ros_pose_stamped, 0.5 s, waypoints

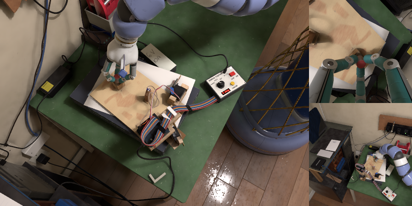R 872 0 862, 32 12 -94, 71 -68 16, 15, tips 0 -14 146, 14 8 146, -14 8 147. Camera 836 394 1491, -8 -40 -91, -97 24 -2
pose: {position: {x: 0.8715, y: 0.0005, z: 0.8616}, orientation: {x: 0.900, y: 0.399, z: 0.175, w: 0.011}}
gripper: {position: 0.0154}
thumb: {thumb_x: 0.0000, thumb_y: -0.0145, thumb_z: 0.1464}
index: {index_x: 0.0138, index_y: 0.0079, index_z: 0.1463}
middle: {middle_x: -0.0142, middle_y: 0.0085, middle_z: 0.1465}

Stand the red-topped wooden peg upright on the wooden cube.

pose: {position: {x: 0.8714, y: 0.0007, z: 0.8580}, orientation: {x: 0.901, y: 0.398, z: 0.173, w: 0.011}}
gripper: {position: 0.0008}
thumb: {thumb_x: 0.0000, thumb_y: -0.0135, thumb_z: 0.1463}
index: {index_x: 0.0128, index_y: 0.0079, index_z: 0.1463}
middle: {middle_x: -0.0132, middle_y: 0.0075, middle_z: 0.1465}
